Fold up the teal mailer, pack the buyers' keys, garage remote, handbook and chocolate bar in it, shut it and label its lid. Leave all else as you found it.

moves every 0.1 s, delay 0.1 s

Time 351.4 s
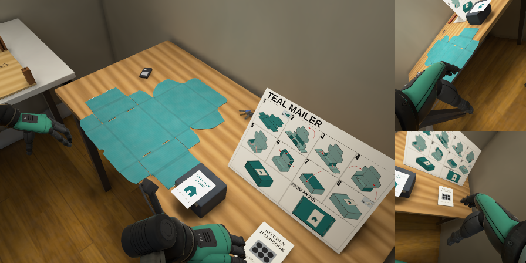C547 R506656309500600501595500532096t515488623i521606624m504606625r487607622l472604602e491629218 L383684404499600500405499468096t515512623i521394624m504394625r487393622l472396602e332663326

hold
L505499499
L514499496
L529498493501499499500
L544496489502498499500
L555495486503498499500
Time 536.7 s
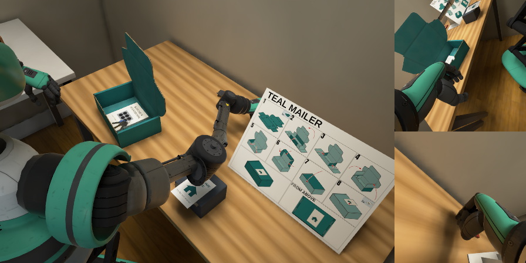C547 R567707463548588496578460547000t521544580i517548624m506544574r490540566l478539560e504657371 L366679452502600499400502507038t515479624i521427625m504427625r487427622l472425609e290636392

R476500520504489503500
R476500520504489503500
R481500516504492502500
R486499513503494502500
R492499507
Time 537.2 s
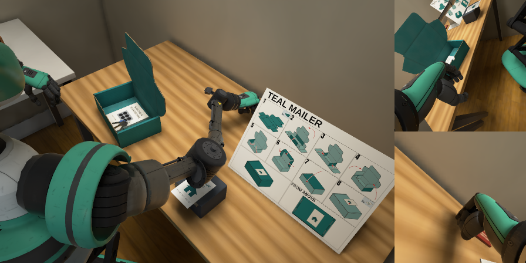C547 R557707472544589509572459556000t521544580i517547624m506544574r490540566l478539560e504658371 L366679452502600500400502507038t515479624i521427625m504427625r487427622l472425609e290636392

hold
hold
hold
hold
R503494496496501502500
R505487493491503504500
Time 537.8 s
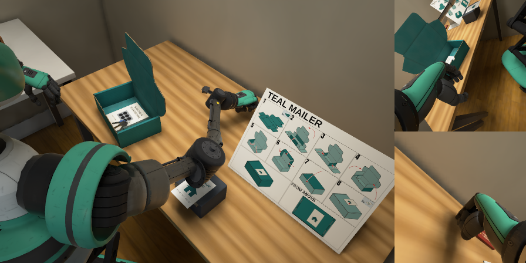C547 R555707473542590509571461558000t521544580i517547624m506544574r490540566l478539560e504658371 L366679452502600499400502507038t515479624i521427625m504427625r487427622l472425609e290636392

R509476488485505507500
R509472485480506509500
R509474486481505509500
R505481490486504507500
R503490494492502503500
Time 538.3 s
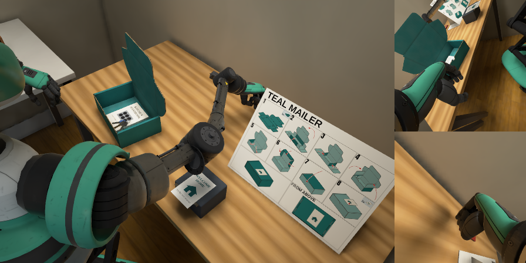C547 R559696466529594481580487559000t521544580i517547624m506544574r490540566l478539560e502648379 L366679452502600500400502507038t515479624i521427625m504427625r487427622l472425609e290636392

hold
hold
hold
Ri500501500
Rt500500508i499509502m500500504r500500501
Rt498492529i499528505m499501520r499498513l501498505
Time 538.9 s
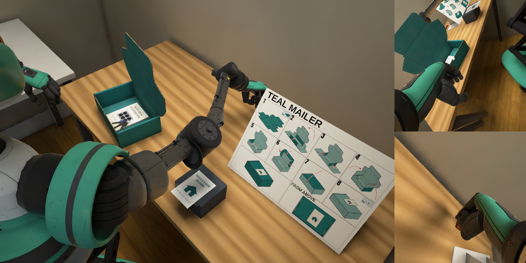C547 R559695466528593478580489559000t521544580i517547624m506544574r490540566l478539560e501647380 L366679452502600500400502507038t515479624i521427625m504427625r487427622l472425609e290636392

Rt495467543i501545503m498522542r498511539l500500526
Rt495449534i503542499m498555545r497547554l497525546
Rt496454516i504531496m499554530r498565541l493560539
Rt498471501i504517496m500538509r499550518l494563517
Rt499488498m500519500r500526501l498540498
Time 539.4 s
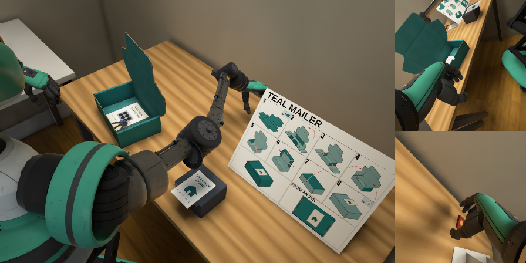C547 R559695466528593478580489559077t516500625i519597627m504588625r487578622l475560606e501647380 L366679452502600500400502507038t515479624i521427625m504427625r487427622l472425609e290636392

Rt500495499r500511498l500514495
Rl501504498
Ri500501500l500503498
Rl500503498
R502500498l500502499 B501501501
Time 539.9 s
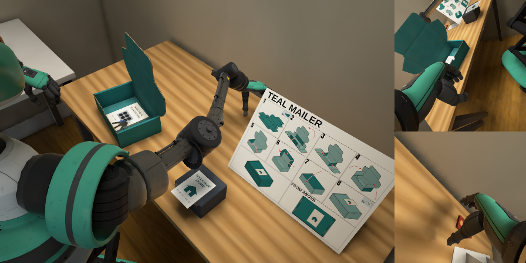C547 R559695466529593478580489559096t515488623i521606624m504606625r487607622l472602603e501647380 L366679452502600500400502507038t515479624i521427625m504427625r487427622l472425609e290636392

R504500495500501500500 B502502502
R507500492 B503504503
R509500489 B504506504
R511499486500501500500 B506508505
R513499484 B507509506
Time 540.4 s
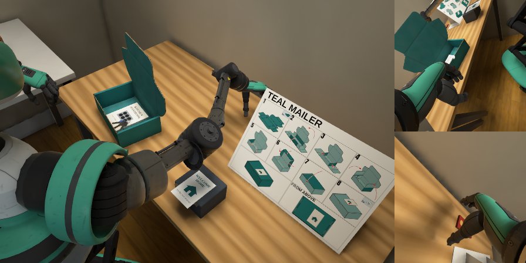C547 R559695465529593478580489559096t515488623i521605625m504606625r487607621l472604602e502648379 L363679453502600500400502506038t515479624i521427625m504427625r487427622l472425609e287636393

R515500482500502500500 B508510507
R517500480e517500482 B509511508
R519500478500502501500 B510512509
R520500477500502501500 B510513510
R519500476500502500500 B511513510
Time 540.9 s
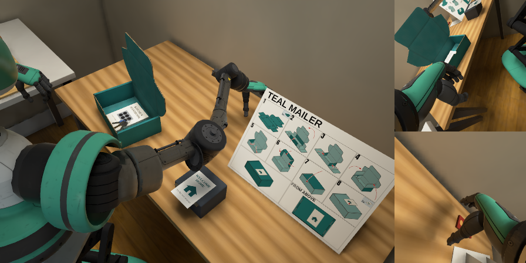C547 R559695465528594478580489559096t515488623i521605625m504606625r487607621l472604602e504649379 L355679458502600500400502503038t515479624i521427625m504427625r487427622l472425609e280636395

R519499475500502500500 B511513509
R520500476500502500500 B511513509
R520501477500502500500 B510513509
R518500478500502500500 B510513509
R517499479 B509512508
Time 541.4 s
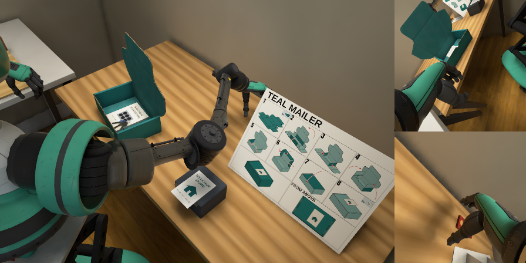C547 R559695465529593479580489559096t515488623i521605625m504606625r487607621l472604602e504649378 L346679463502600500400502500038t515479624i521427625m504427625r487427622l472425609e273636398

R515499482500502501500 B508510508
R514500484 B507509507
R512501486 B506508505
R509500489 B505506504
R506499492500501500500 B503504503
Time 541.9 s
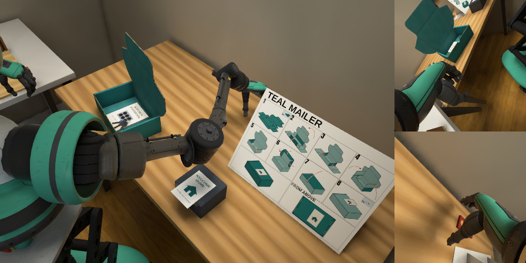C547 R559695466528594479580490559096t515488623i521605625m504606625r487607621l472604602e503649379 L339679466502600500400502498038t515479624i521427625m504427625r487427622l472425609e268636399

hold
R502500497
hold
hold
hold
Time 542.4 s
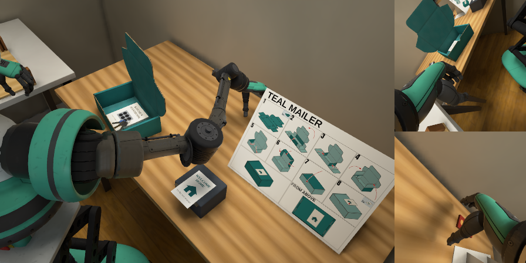C547 R559695465528594478580490558096t515488623i521605625m504606625r487607621l472604602e503648379 L337679466502600500400502497038t515479624i521427625m504427625r487427622l472425609e267636400

hold
R503500498499500500500t500504501i500495501m500495500r500495500l500497502
R508501495t500510501i500489501m500489500r500489500l500493504
R515503490498500500500t500508501i500489500m500488500r500488500l500492504
R521505487496500500500t500506500i500494499m500495500r500495500l500496502
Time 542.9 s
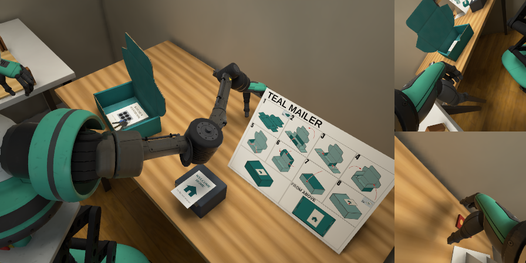C547 R560695464528593478580490559093t515492624i521599626m504602625r487602622l472601604e503648379 L337679467502600500400502497038t515479624i521427625m504427625r487427622l472425609e267636400

R525506485495501499500t500505500i500500499m500496500r500496500l500497501
R526506485495501499500t500505500i500501500m500498500r500498500l500498501
R526506485496500499500t500510501i500497501m500496500
R525507485496500500500t500501500i500499500m500499500
R521509487496500500500
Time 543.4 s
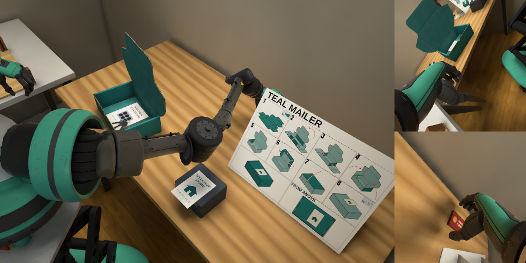C547 R573699456528591470581495559073t515504625i521592626m504592625r487594622l472595607e502648381 L337679467502600500400502497038t515479624i521427625m504427625r487427622l472425609e267636400

R516512491497500499500
R509514495i500501500
R504516498
R501515499500500500500t500499500
R500513499
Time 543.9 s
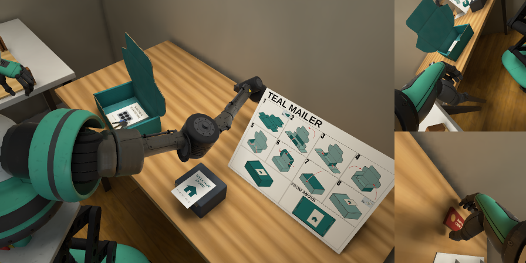C547 R579706453528590466581496559076t515501624i521593626m504593625r487593622l472594607e499649384 L337679467502600500400502497038t515479624i521427625m504427625r487427622l472425609e267636400

R499509500
R500506500
hold
hold
hold
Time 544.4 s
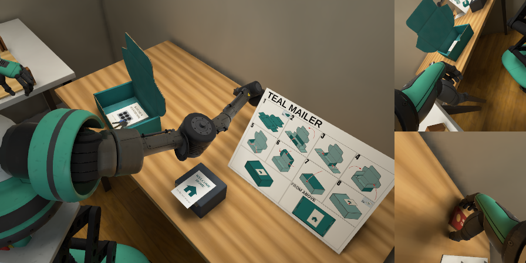C547 R579708453528590467581496559077t515501624i521592626m504593625r487593622l472594607e499650386 L337679466502600500400502497038t515479624i521427625m504427625r487427622l472425609e267636400

Rt500503500i500498500m500497500r500497500l500498501
R500503499t500509500i500493500m500491500r500491500l500492502
Rt500513500i500489500m500488500r500488500l500489502
Rt501513500i500488500m500488500r500488500l500489501
Rt502512500i501488500m500488500r500488500l500489500
Rt501511500i501489500m500489500r500489500l500489500
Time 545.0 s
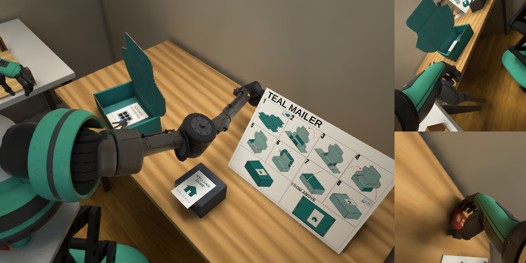C547 R579708453529590467581496559056t514511624i520585625m504580625r488580622l472582609e499650385 L337679466502600500400502497038t515479624i521427625m504427625r487427622l472425609e267636400

Rt501498500i501488500m500501500r500495500l500496500
R500503499i501488500r500496500l500496500
Rt501504500i501500500m500497499r500501500l500501500
Rt501514499i500498499m500494499
Rt502521498i500496499m500493499
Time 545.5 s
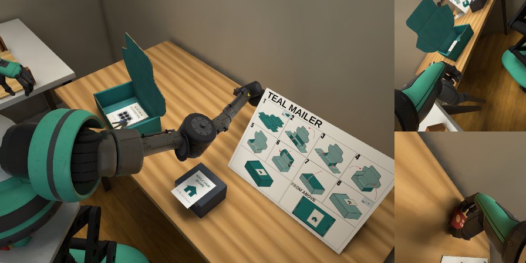C547 R579708453529590467581495559053t514510624i521578626m504579625r488572622l472574609e499650385 L337679466502600500400502497038t515479624i521427625m504427625r487427622l472425609e267636400

Ri500494499
Rt502519497i500491499m500492498r500498500l500499500
Rm501491498l500498500
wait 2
R497503502
R493503507
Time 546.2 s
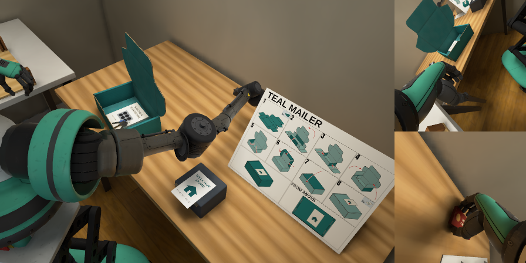C547 R579708453529590467581496559049t514514624i520579625m504577625r488571622l472573610e499650385 L337679466502600500400502497038t515479624i521427625m504427625r487427622l472425609e267636400

R486502514500499501500
R479502520500498501500
R475502523500498501500
R474501524500498501500
R474501525500497501500
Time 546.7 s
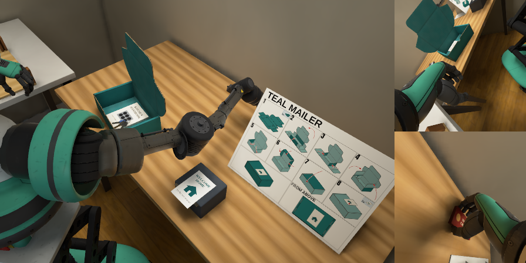C547 R571708460529590467580496560049t515515624i520580625m504577625r488571622l472573610e496651389 L337679466502600500400502497038t515479624i521427625m504427625r487427622l472425609e267636400

R474500525501497501500
R473500522501496502500t500517497i500490499
R471500519501493502500
R470501512501488503500e510504483
R469501506502484503500e518503472
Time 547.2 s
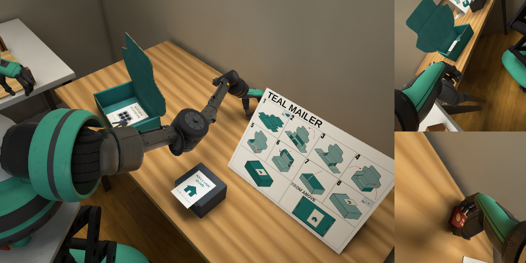C547 R558708471531591471575496566048t515515624i521580625m504577625r488571622l472573610e495652389 L337679467502600500400502497038t515479624i521427625m504427625r487427622l472425609e267636400

R468501501502480504500
R467502499502478505500
R467502498502478505500
R468502496502478506500
R469502494501478507500
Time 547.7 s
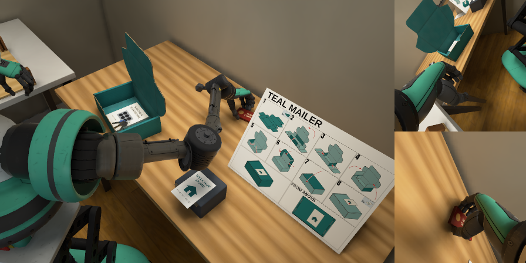C547 R542708473534593486548496588048t515515624i521580625m504577625r488571622l472573610e504652373 L337679466502600500400502497038t515479624i521427625m504427625r487427622l472425609e267636400

R472502491500478507500
R473502489500478508500t499517498m501493500
R474503487499478508500
R474503486499478508500
R474504487499478508500
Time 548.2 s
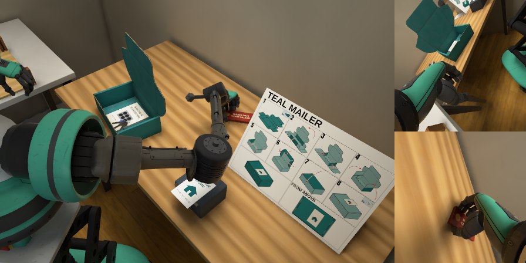C547 R529707469527596499512498599048t514515624i521580625m503576625r488571622l472573610e509645361 L337679466502600500400502497038t515479624i521427625m504427625r487427622l472425609e267636400

R475504487499479508500
R477504488498480508500
R482505490498484506500
R487505493499489505500
hold
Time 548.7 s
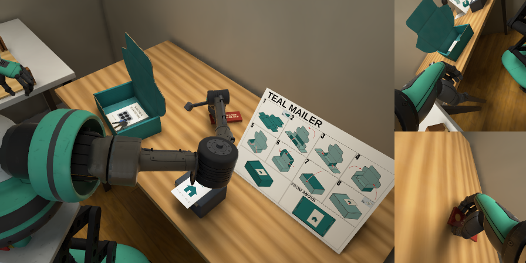C547 R518707464518598506482497598048t514515624i521580625m503576625r488571622l472573610e511641357 L337679466502600500400502497038t515479624i521427625m504427625r487427622l472425609e267636400

hold
hold
Rt499513498i500493499m501494499
Rt500504500i500498500m500498500
R498505498497499500500t500499500i500501500m500501500r500501500l500501500
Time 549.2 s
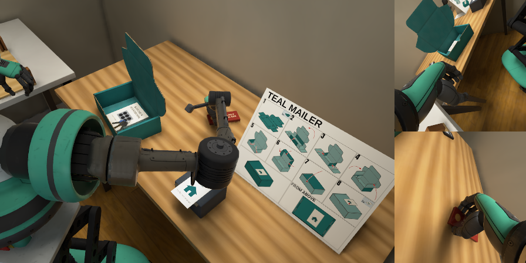C547 R517707464515599507478496598048t514515624i520579625m503576625r488571622l472573610e511641356 L337679466502600500400502497038t515479624i521427625m504427625r487427622l472425609e267636400

Rt500499500i500501500m500502500r500502500l500502500
Rt500498500i500502500m501503500r500503500l500503500
Rt500498500i500502500m501504501r500503500l500503500
Rt501494500i500506500m501507501r500507500l500507500
Rt501490500i500511500m500512500r500518500l500516499
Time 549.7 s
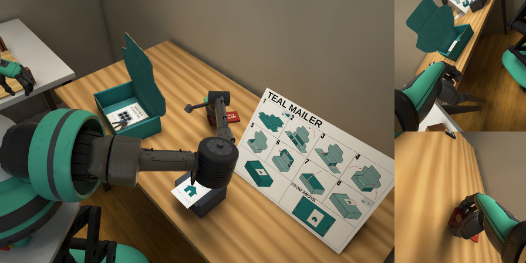C547 R516708463515599506477498597055t514512625i520582625m503581625r487574621l472576610e511641356 L337679466502600500400502497038t515479624i521427625m504427625r487427622l472425609e267636400

Rt501490500m500513500r500520500l500516498
Ri501505500m500508500
Rt500498500i501500500m501502500r500504500
hold
Rm500499500
R500499500r500499500
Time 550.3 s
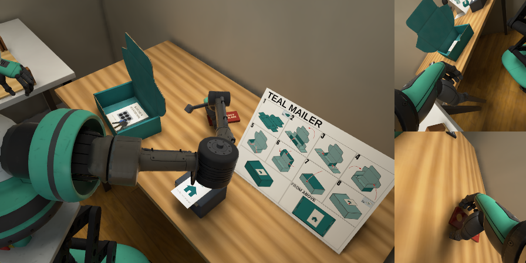C547 R516708463515599505477499597075t514502625i521592625m504592625r487593622l472592608e511641357 L337679467502600500400502497038t515479624i521427625m504427625r487427622l472425609e267636400

R500497500
R500496500t501500500
R500495500
R501491500500500501500
R504487501500500502500
R512483503498500505500
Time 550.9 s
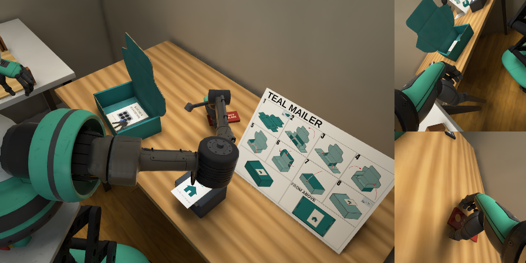C547 R516706463515599505477499597075t515502625i521592625m504592625r487592622l472592608e511641356 L337679467502600500400502497038t515479624i521427625m504427625r487427622l472425609e267636400

R520481505497500508500
R522484506497500510500
R519490505497500509500
R510496503498500506500
hold
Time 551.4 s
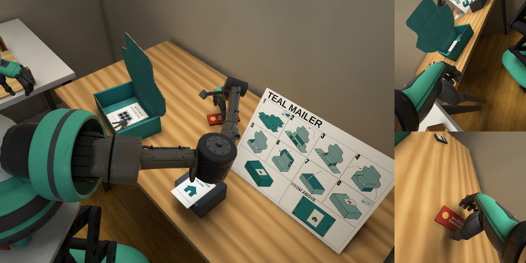C547 R525698465501600500477500597075t515502625i521592625m504592625r487592622l472592608e509644363 L337679467502600500400502497038t515479624i521427625m504427625r487427622l472425609e267636400

hold
R501502499500501499500
R502506499500502499500
R501512500
R500517500499501500500
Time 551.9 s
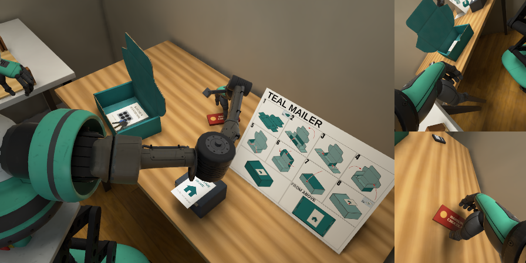C547 R525700465500600500479500598075t515502625i521592625m504592625r487592622l472592608e509644363 L337679467502600500400502497038t515479624i521427625m504427625r487427622l472425609e267636400

R500518500500501500500
R501516500
R500513500
R500511500
R500509499
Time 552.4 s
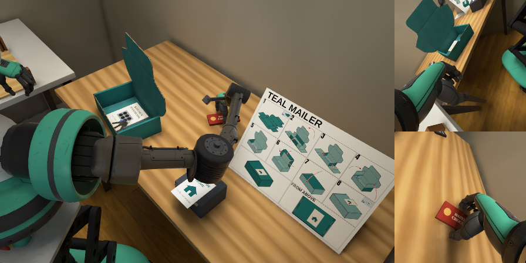C547 R525708465500600500480500598075t515502625i521592625m504592625r487592622l472592608e508647364 L337679467502600500400502497038t515479624i521427625m504427625r487427622l472425609e267636400

R500506499
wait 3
R501504499
R501502499
R500502499499500500500
Rm500500501
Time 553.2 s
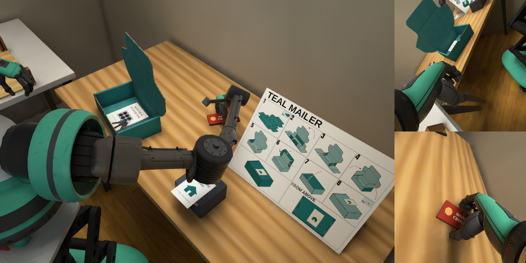C547 R525709465500600501480499598075t515502625i521592625m504592625r487592622l472592608e508647364 L337679466502600500400502497038t515479624i521427625m504427625r487427622l472425609e267636400

hold
hold
Rt500504500i500495500m500494500r500494500l500494501
Rt500510500i500489500m500489500r500489500l500488501
Rt500511500i500488500m500488500r500488500l500489500
R501502499t500511500i500488500m500488500r500488500
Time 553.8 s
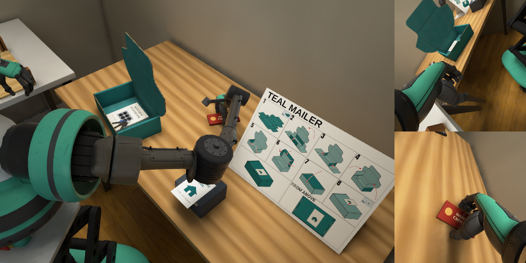C547 R525708465500600501480499598064t515507625i521584625m504586625r487585622l473582611e508647364 L337679466502600500400502497038t515479624i521427625m504427625r487427622l472425609e267636400

Rt500510500i500488500m500488500r500488500l500493499
Rt500510500i499500500m500489500r500495500l500495500
Rt500504500i500499500m500502500r500499500l500499500
Rt500511499i500497499m500503499r500499500
Rt500515498i500493499m500501499l500502500
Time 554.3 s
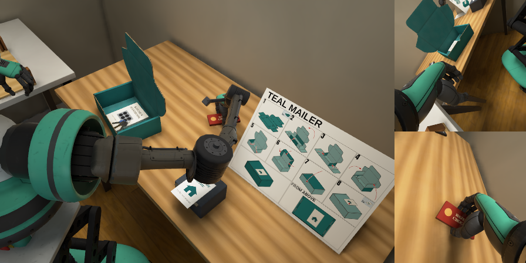C547 R525708465500600501480500598052t516511625i521578626m504578626r487577622l473575609e508647364 L337679466502600500400502497038t515479624i521427625m504427625r487427622l472425609e267636400

Rr500498499
Rt500516498i500490499m500494500l500497500
hold
Rt499515498r501498500
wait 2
R500498499
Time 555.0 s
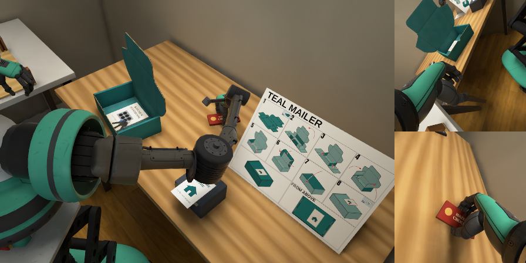C547 R525708465500600501480499598050t516512625i521578625m504578625r488578622l472574609e508647364 L337679466502600500400502497038t515479624i521427625m504427625r487427622l472425609e267636400

R500492498e503492499
R497483495499499500500
R494475490500497500500
R487472480500494500500
R481472470500491500500
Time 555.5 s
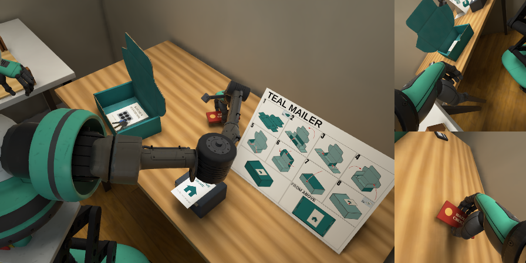C547 R523700461501600500476500597050t515512624i521577626m504578626r488578622l472574609e511641358 L337679467502600500400502497038t515479624i521427625m504427625r487427622l472425609e267636400

R476473462500489500500
R473475459500487501500
R471476458499487501500
R470478458498488501500
R468481458497490502500
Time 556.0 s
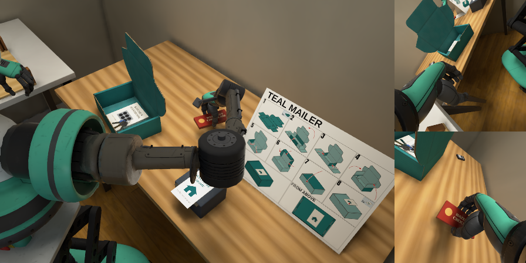C547 R511689443501600500458501591050t515512624i521577626m504578626r488578622l472574609e512622345 L337679466502600500400502497038t515479624i521427625m504427625r487427622l472425609e267636400

R466484458496491502500
R465488458495492502500
R463489460494492502500
R460491463494494503500
R457492467493496502500t501516498i499491499m501496499
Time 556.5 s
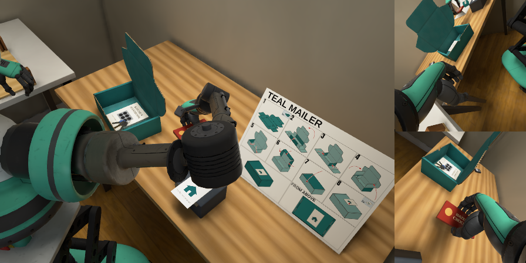C547 R493683423500600493446506584050t515512624i521577626m504578626r488578622l472574609e506603332 L337679466502600500400502497038t515479624i521427625m504427625r487427622l472425609e267636400

R454494472493499502500
R452496478493501502500
R453497491496503502500
R455498505498503502500
R459499522502503501500
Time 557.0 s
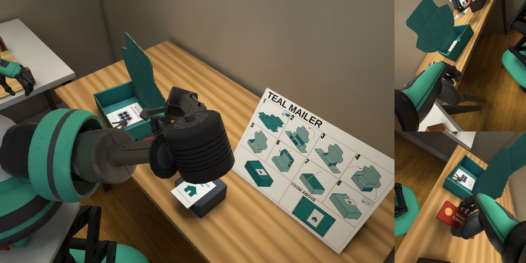C547 R470681412497599483446512583050t516512624i521578626m504578626r488578622l472574609e501593328 L337679466502600500400502497038t515479624i521427625m504427625r487427622l472425609e267636400

R463500534504502501500
R465500542505502501500e513512545
R467501544505501500500e514520547
R471501541505501500500e510523545
R477500538504501499500e503511542
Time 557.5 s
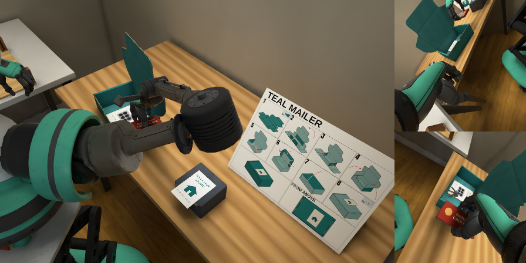C547 R451681430497599489448508585050t516513624i521578626m504578626r488578622l472574609e507598348 L337679467502600500400502497038t515479624i521427625m504427625r487427622l472425609e267636400

R478499537504501499500e489488546
R474499541504501499500
R470500546504500499500
R469500548504500499500
R470500547505500499500e472494548
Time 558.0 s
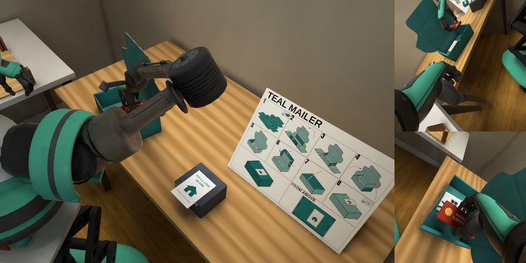C547 R436682453499600494448505585050t516513624i521578626m504578626r488578622l472574609e497591379 L337679467502600500400502497038t515479624i521427625m504427625r487427622l472425609e267637400

R471500545505500499500e480510542
R475500539504500499500e487518534
R482500530503500499500e491516524
R490499519e493508514
R496499509e496502506
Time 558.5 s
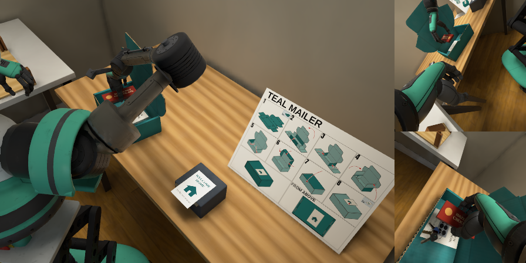C547 R424683470500600498448501585050t516513624i521578626m504578626r488578622l472574609e489597394 L337679467502600500400502497038t515479624i521427625m504427625r487427622l472425609e267636400

Re499500501
R501499501
R501499501501500500500
hold
Rm500495498
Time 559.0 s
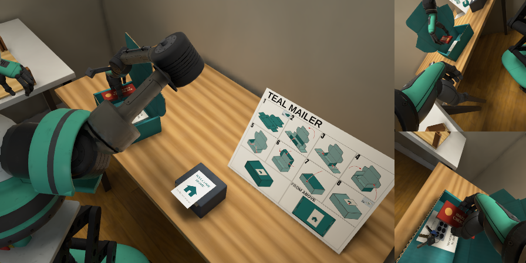C547 R424683471500600500448500585050t516513624i521578626m504578626r488578622l472574609e489597395 L337679467502600500400502497038t515479624i521427625m504427625r487427622l472425609e267636400

hold
hold
R501499499
hold
hold
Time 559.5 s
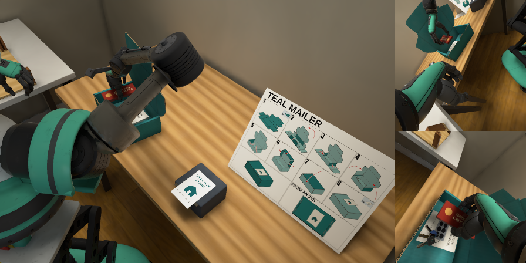C547 R424682471500600500448500585050t516512624i521578626m504578625r488578622l472574609e489597395 L337679467502600500400502497038t515479624i521427625m504427625r487427622l472425609e267636400

R500499500
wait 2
R502505501
R504512502
R506524503500499500500
R506533503
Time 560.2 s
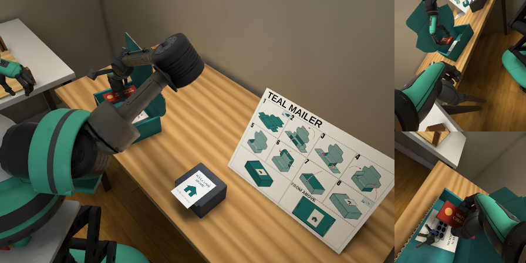C547 R425687472500600500448500585050t516512624i521578626m504578625r488578622l472574609e489599396 L337679466502600500400502497038t515479624i521427625m504427625r487427622l472425609e267636400

R504539502500499499500
R502537501
R500529500
R501521499
R501512499
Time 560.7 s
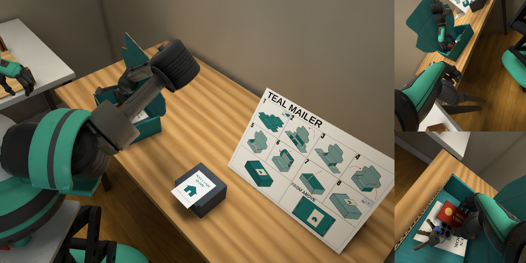C547 R426704473501600499447501585050t516512624i521578626m504578625r488578622l472574609e487606402 L337679467502600500400502497038t515479624i521427625m504427625r487427622l472425609e267636400

R501507499
R500502500
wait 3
R500500500t500508500i500495500m500498500r500499500
Rt499500500i500499500m500499500r500499500
Rt500499500i500501500m500501500r500501500l500501500
